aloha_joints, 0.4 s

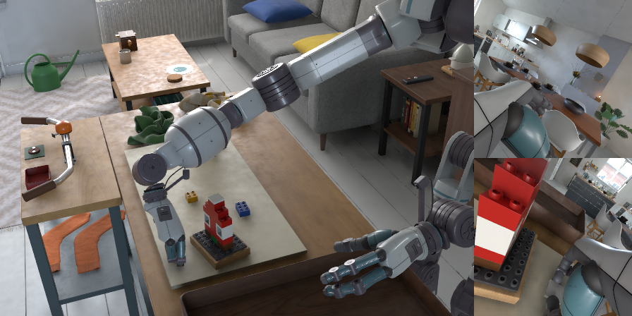R joints 69 34 -56 39 100 -68 -82, 825 -381 12, 0 0 -100, 36 93 0, 13, tips 24 34 133, 26 80 135, 8 54 84. L joints 28 25 -17 114 12 -41 83, 762 120 287, 57 -72 -39, -82 -53 -22, 119, tips 21 14 152, 30 -130 154, 6 -130 154. Torso joints 546. Base. Camera 1413 650 1030, -53 -67 -52, -77 64 -4
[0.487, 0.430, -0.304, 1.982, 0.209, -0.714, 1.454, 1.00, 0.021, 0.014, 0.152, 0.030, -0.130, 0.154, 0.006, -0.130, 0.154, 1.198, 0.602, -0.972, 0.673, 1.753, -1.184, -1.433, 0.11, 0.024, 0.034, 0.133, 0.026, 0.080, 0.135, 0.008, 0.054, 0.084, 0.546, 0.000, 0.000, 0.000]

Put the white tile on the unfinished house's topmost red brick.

[0.488, 0.430, -0.304, 1.983, 0.209, -0.714, 1.454, 1.00, 0.021, 0.013, 0.152, 0.030, -0.130, 0.154, 0.006, -0.130, 0.154, 1.198, 0.607, -0.972, 0.686, 1.751, -1.185, -1.424, 0.00, 0.024, 0.036, 0.132, 0.026, 0.077, 0.134, 0.008, 0.055, 0.081, 0.545, 0.000, 0.000, 0.000]
